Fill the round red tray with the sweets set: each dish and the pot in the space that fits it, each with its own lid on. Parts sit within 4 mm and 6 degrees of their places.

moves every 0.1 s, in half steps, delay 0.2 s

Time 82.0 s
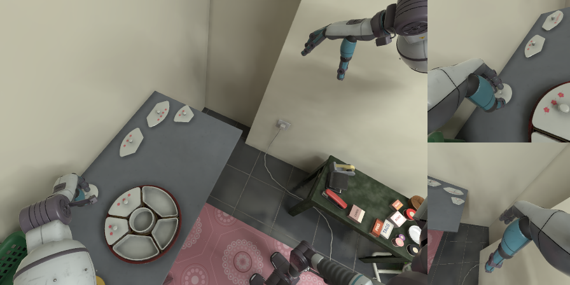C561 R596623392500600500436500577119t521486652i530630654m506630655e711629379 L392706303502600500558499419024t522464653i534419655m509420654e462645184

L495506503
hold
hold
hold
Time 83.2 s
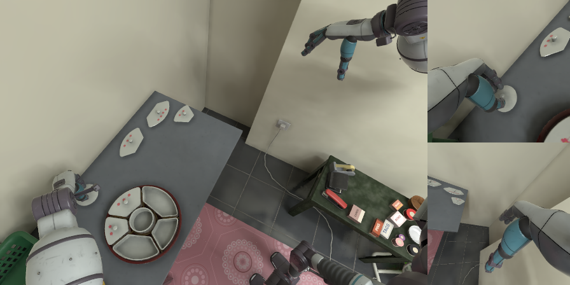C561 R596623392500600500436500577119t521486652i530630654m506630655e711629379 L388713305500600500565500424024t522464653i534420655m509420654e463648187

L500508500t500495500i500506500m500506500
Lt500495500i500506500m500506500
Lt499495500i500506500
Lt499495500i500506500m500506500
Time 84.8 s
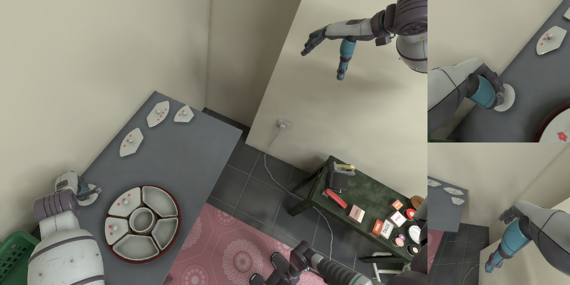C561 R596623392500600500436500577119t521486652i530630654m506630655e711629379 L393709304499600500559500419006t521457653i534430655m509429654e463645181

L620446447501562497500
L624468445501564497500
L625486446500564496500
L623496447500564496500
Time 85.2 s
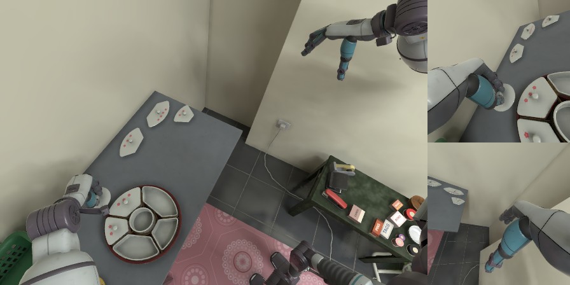C561 R596623392500600500436500577119t521486652i530630654m506630655e711629379 L415696294498600500523501403006t521457653i534430655m509429654e466637163

L613502454500560496500
L597506459498552497500
L570512469498538497500
L543516482500524496500
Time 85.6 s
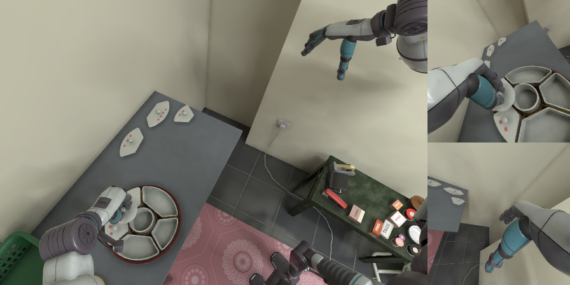C561 R596623392500600500436500577119t521486652i530630654m506630655e711629379 L440695284498600501480500402006t521457653i534430655m509429654e470633153

L521512492
hold
hold
hold
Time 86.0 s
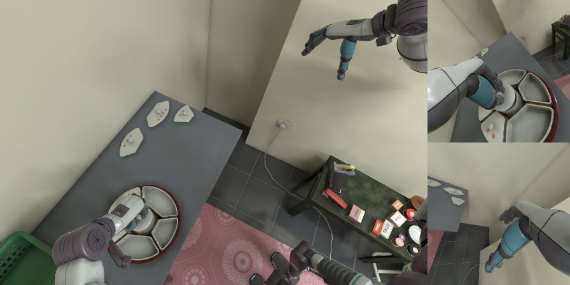C561 R596623392500600500436500577119t521486652i530630654m506630655e711629379 L448697281499600501466500406006t521457653i534430655m509429654e471632151

hold
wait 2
L497508499501500497500
L497514499
L497518499501500497500e498498504
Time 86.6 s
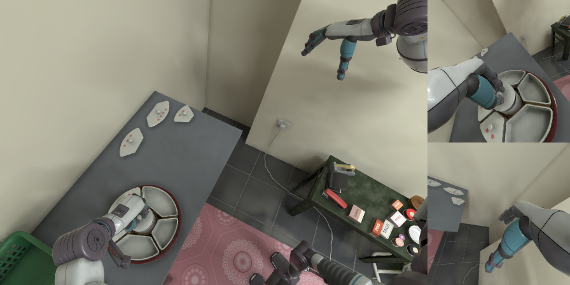C561 R596623392500600500436500577119t521486652i530630654m506630655e711629379 L448697281500600501466501406006t521457653i534430655m509429654e471633152

L499518498
L500514500
L502514499
L500510500
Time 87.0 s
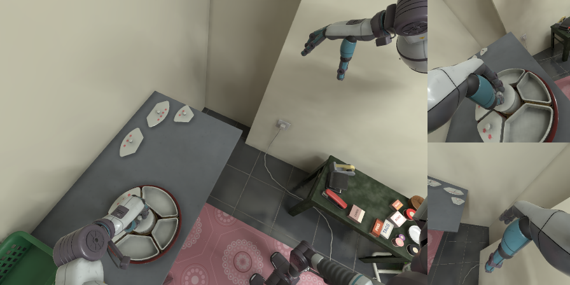C561 R596623392500600500436500577119t521486652i530630654m506630655e711629379 L447701281502600501466501406006t521457653i534430655m509429654e470633152

hold
hold
hold
hold
L500504500t500497500i500502500
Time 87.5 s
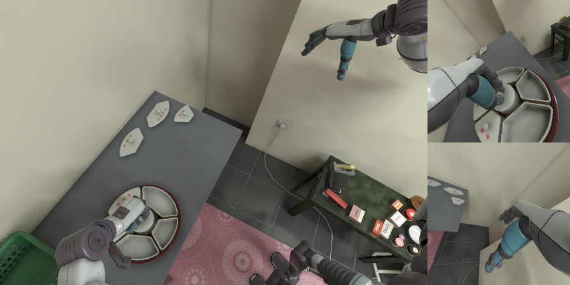C561 R596623392500600500436500577119t521486652i530630654m506630655e711629379 L447703281501600501466502406006t521457653i534430655m509429654e470633152

Lt500499500i500500501m500500501
Lt500501500i500499500m500499500
Lm500499500
Lt500502499i500499499m500498499
Lt500502500i500498500m500498500
Lt500506500i500494500m500494500
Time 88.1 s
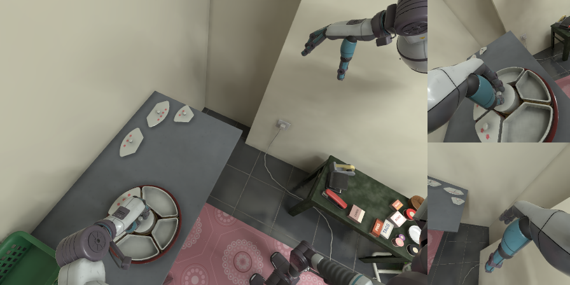C561 R596623392500600500436500577119t521486652i530630654m506630655e711629379 L447703281501600501466501406008t521457653i534429655m509428655e470633152

Lt500510500i499490499m500492500
Lt500511500
Lt500509500i500496500
L500500500t501506500
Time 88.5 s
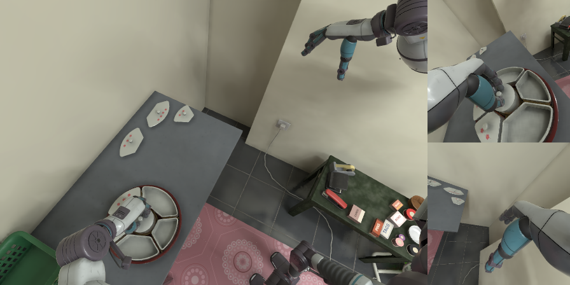C561 R596623392500600500436500577119t521486652i530630654m506630655e711629379 L447703281501600501466501406024t521465653i533420654m509421654e470633152

L500488504t500498500
L500476512t500495500m500501500
L501464531499496503500t500493500
L500462555499494503500
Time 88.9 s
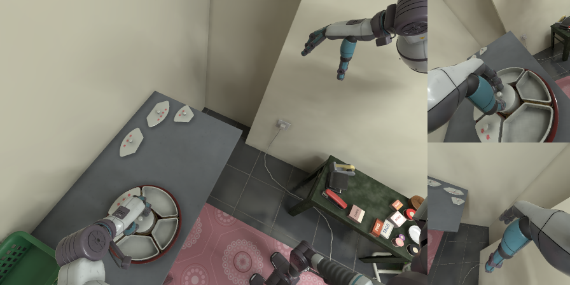C561 R596623392500600500436500577119t521486652i530630654m506630655e711629379 L447701282501600501466502406027t521467653i534420655m509420654e470633153

L500472585498490501500t500499500m500499500
L498488608498488501500
L500500623498486501500
L501502628501484502500e477536609
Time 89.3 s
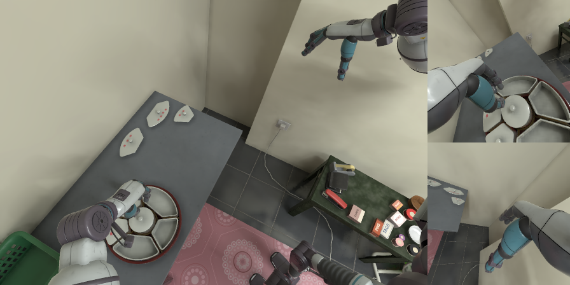C561 R596623392500600500436500577119t521486652i530630654m506630655e711629379 L447695297500600500473500404024t522464653i534420655m509420654e466639165

L501500628501484502500e482526609
L500498626501484502500
L502500625501484502500
L501502628501484502500
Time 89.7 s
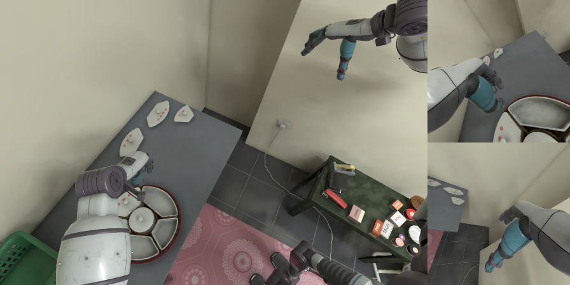C561 R596623392500600500436500577119t521486652i530630654m506630655e711629379 L447695324501600500483500401024t521464653i534420655m509419654e462646189

L499502629501486502500
L499500629501486502500e506506617
L500500626502484503500e511500617
L500500626502484503500e519500619
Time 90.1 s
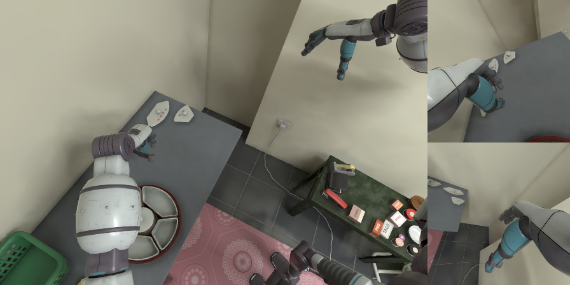C561 R596623392500600500436500577119t521486652i530630654m506630655e711629379 L446695350501600499494499400024t521464653i534420655m509419654e462649214

L501504628502484503500e525500621
L501512628502484503500e533498622
L501528628502484503500
L500542626502484503500
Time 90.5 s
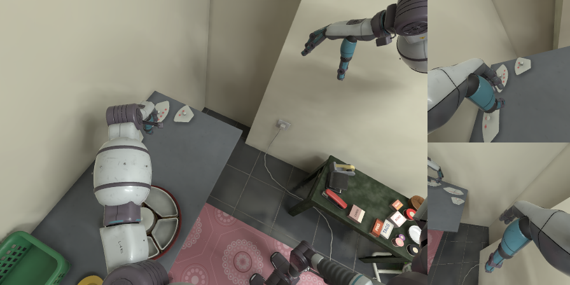C561 R596623392500600500436500577119t521486652i530630654m506630655e711629379 L446696376501600500505500400024t521464653i534420655m509419654e467649240

L500556614501486502500
L500558597502488503500
L499544569500492504500
L499528543500494504500
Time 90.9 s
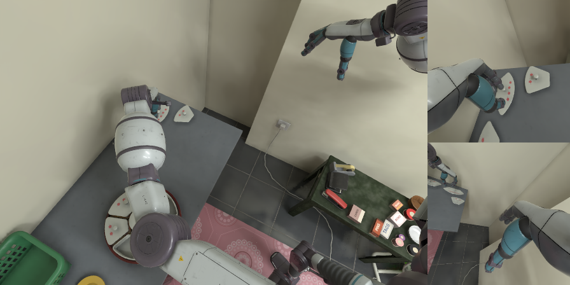C561 R596623392500600500436500577119t521486652i530630654m506630655e711629379 L446706400502600500515499401024t521464653i534420655m509419654e479650266

L497512518
L498506504
hold
hold
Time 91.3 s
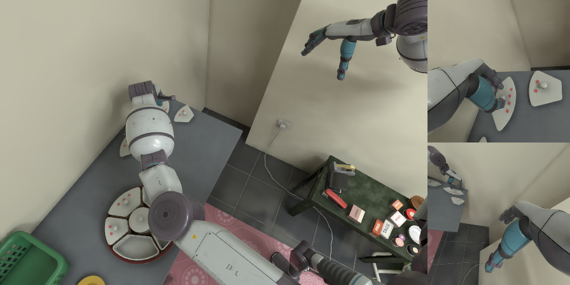C561 R596623392500600500436500577119t521486652i530630654m506630655e711629379 L446709406500600500518500402024t521464653i534420655m509419654e484650273

hold
hold
hold
L500500500
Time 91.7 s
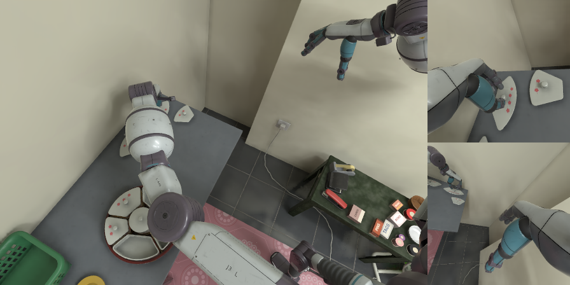C561 R596623392500600500436500577119t521486652i530630654m506630655e711629379 L446710406500600500518500402024t521464653i534420655m509419654e484650273

L500502500
L500510500502500499500
L497518499
L497526499
L500526500i500503499m500501500
L502524499t500496500i500506499m500504500
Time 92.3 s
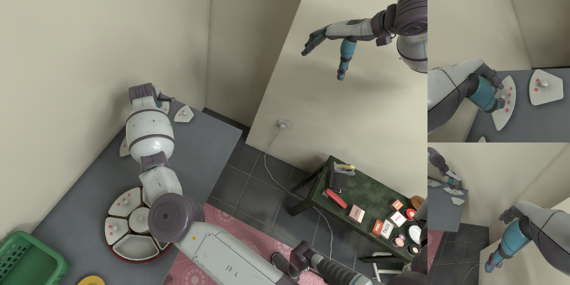C561 R596623392500600500436500577119t521486652i530630654m506630655e711629379 L446712406500600501518501402024t521464653i534420655m509419654e485651273

L500518500i500506500
Lm500504500
Lt500497500i500504500m500505500
Lt500497500i500505500
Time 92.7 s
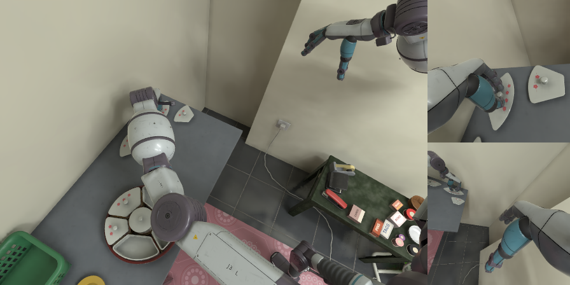C561 R596623392500600500436500577119t521486652i530630654m506630655e711629379 L446717406500600501518500402017t522461653i534425654m509423654e486653274

Lt500497500i500505500m500505500
Lt500496500i500505500m500505500
Li499500500m500505500
Lt500501500i499502499m500501500
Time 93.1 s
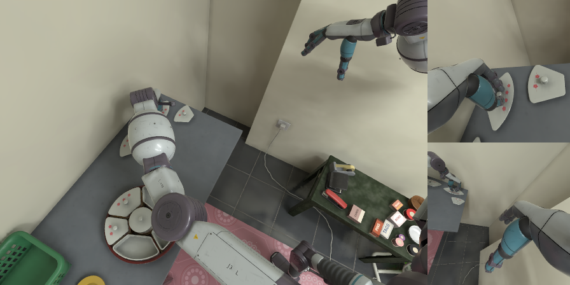C561 R596623392500600500436500577119t521486652i530630654m506630655e711629379 L446717406500600501518501402009t522458653i534429655m509428654e486653274

Lt500497499i499503499m500501499
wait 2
L501490487500496500500e480494477
L505474471500490500500
L506450442500480500500
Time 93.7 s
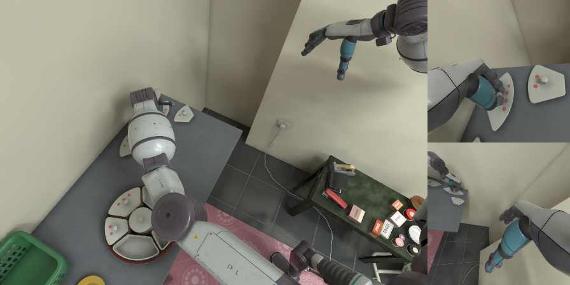C561 R596623392500600500436500577119t521486652i530630654m506630655e711629379 L446717406500600501518501402007t522458653i534431655m509430654e485653272

L511432417499470498500
L512436393499462498500
L518448379499458498500
L518472372499454498500e456498379
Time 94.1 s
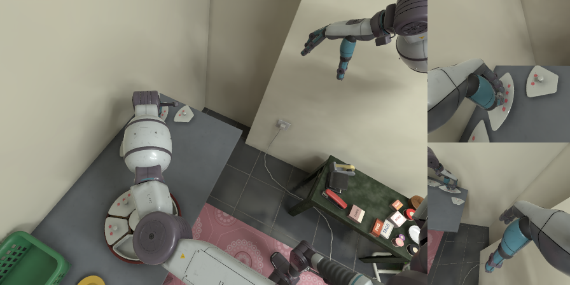C561 R596623392500600500436500577119t521486652i530630654m506630655e711629379 L447706393500600501534501406007t521458653i534431655m509430654e472651251

L518486372499454498500e467500388
L517498370496454498500e476504399
L517500370496454498500e483504406
L517500370496452498500e487502413
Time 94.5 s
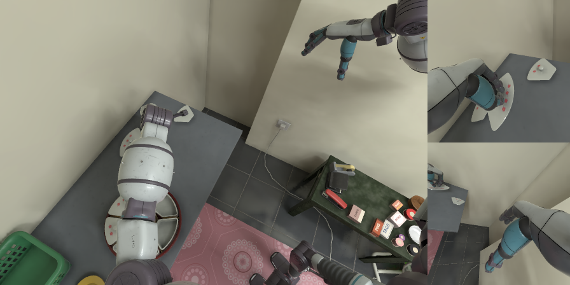C561 R596623392500600500436500577119t521486652i530630654m506630655e711629379 L451701366499600502563502422007t521458653i534431655m509430654e464652227

L518498372497452499500e491498416
L518502372496454498500e494498421
L515498372496454498500e496494424
L517502370496452498500e499496425
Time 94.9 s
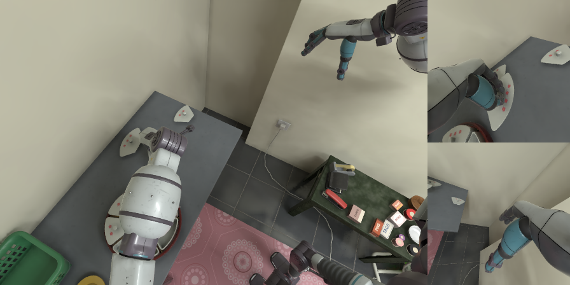C561 R596623392500600500436500577119t521486652i530630654m506630655e711629379 L455701340499600502585501447007t521458653i534431655m509430654e463652207

L516500373496452500500e501494428
L516498383496456500500e502492437
L512500397494462499500e503492446
L509502425496472498500
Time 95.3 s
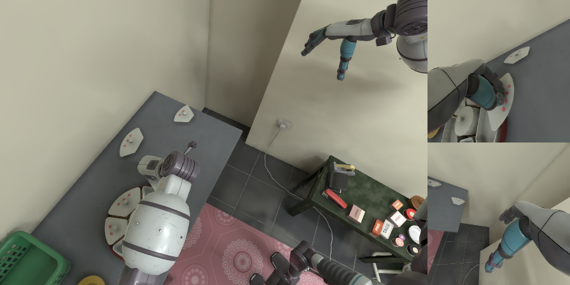C561 R596623392500600500436500577119t521486652i530630654m506630655e711629379 L459701313499600502598501478007t521458653i534431655m509430654e463651191

L506504454496482498500
L503504479
L500502493
hold
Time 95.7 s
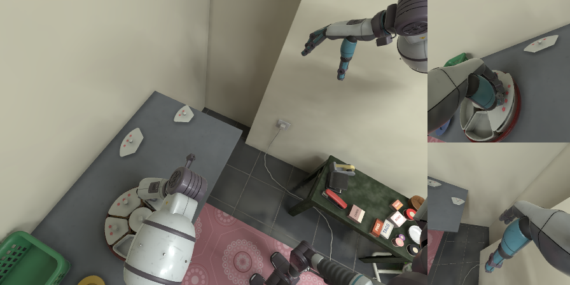C561 R596623392500600500436500577119t521486652i530630654m506630655e711629379 L461701299500600501600500496007t521458653i534431655m509430654e464650185

hold
hold
L500506500498496504500
L500512500497494507500
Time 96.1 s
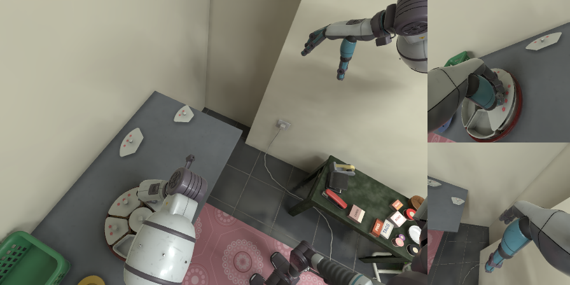C561 R596623392500600500436500577119t521486652i530630654m506630655e711629379 L461702299500600500600500496007t521458653i534431655m509430654e464650185

L501518502
L499516503499500503500
L500516500
L500512500
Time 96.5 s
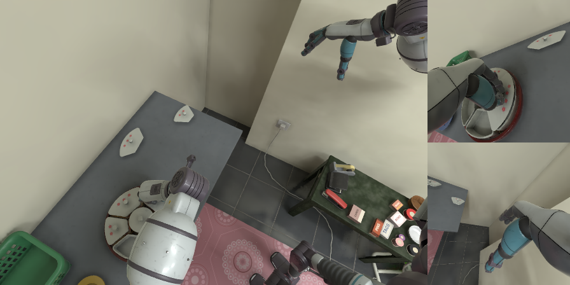C561 R596623392500600500436500577119t521486652i530630654m506630655e711629379 L461704299497600499600503499007t521458653i534431655m509430654e464652187

L500508500
hold
hold
hold
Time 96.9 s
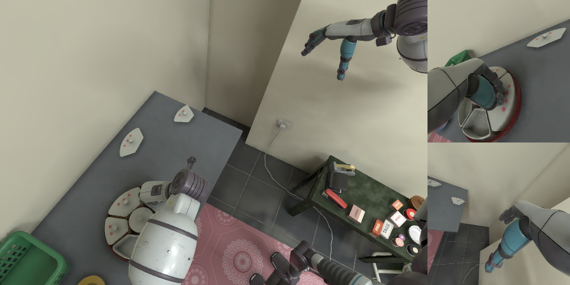C561 R596623392500600500436500577119t521486652i530630654m506630655e711629379 L461707299497600499600503498007t521458653i534431655m509430654e464653187

hold
L500502500t501498500i500501500
Lt499500500i500501500m500501500
L502502499t500501500i500499500m500499500
hold
Lt500501500i500498500m500498500
L500502500t500502500i500498500m500498500
Lt500506500i500494500m500494500
Lt500509500i500490500m500492500
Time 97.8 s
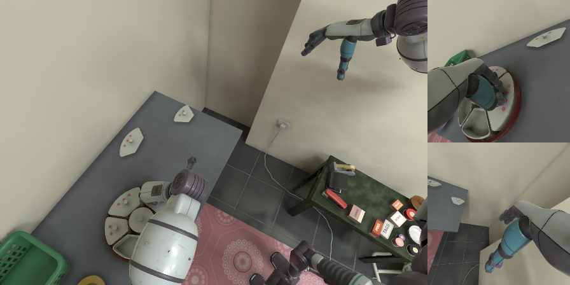C561 R596623392500600500436500577119t521486652i530630654m506630655e711629379 L461707299497600499600503498010t521459653i534429655m509428654e464653186

Lt500510500i500492500
Lt500508500
L500498500
L500488504t501503500
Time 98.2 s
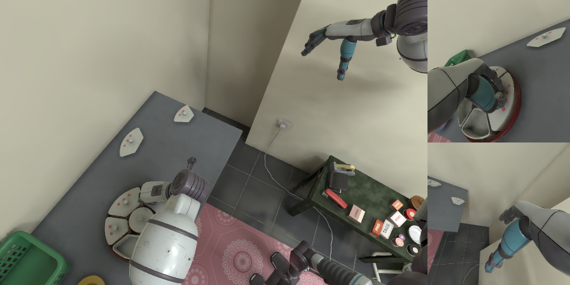C561 R596623392500600500436500577119t521486652i530630654m506630655e711629379 L461707299497600499600503498026t521467653i534420655m509420654e464653186

L502476511t501500500
L505472530501498497500t500496500
L507474552501498494500t500495500e493502556
L512484582t500495500e496510586
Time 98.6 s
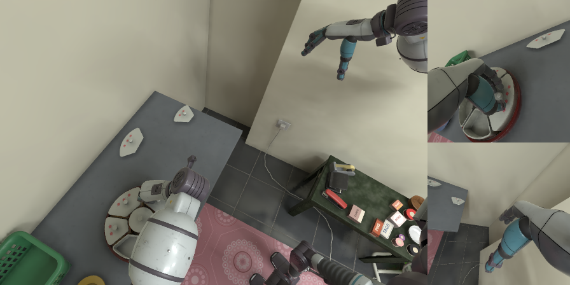C561 R596623392500600500436500577119t521486652i530630654m506630655e711629379 L461704300497600499600503498030t522470653i534420655m509420654e464653189

L514494603501498497500e502520608
L519500616500496500500e511524621
L521500617e516520625
L522500619501498502500e519514623
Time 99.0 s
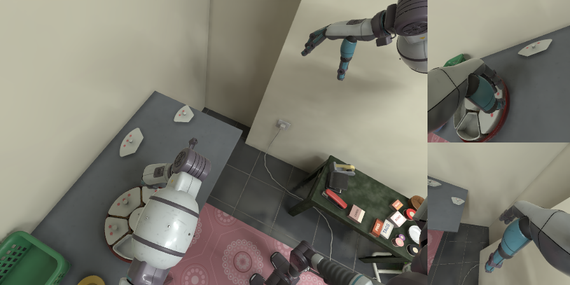C561 R596623392500600500436500577119t521486652i530630654m506630655e711629379 L463701318500600500600500500024t522465653i534420655m509420654e464656210

L520500620501498502500e525510621
L520500620501496502500e532504620
L520500620e537500617
L519502619501498502500e542498613
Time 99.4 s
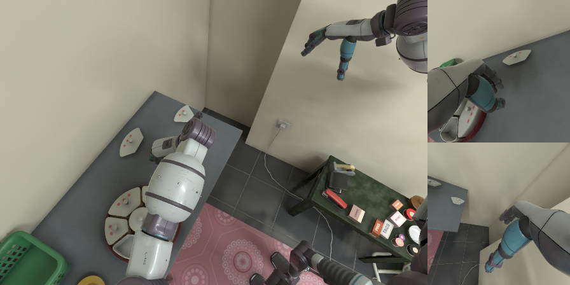C561 R596623392500600500436500577119t521486652i530630654m506630655e711629379 L467701343500600499600500502024t522464653i534420655m509420654e469658236

L519498619503498501500e545494611
L520500620503496501500e551488610
L520500620
L520504620501498502500
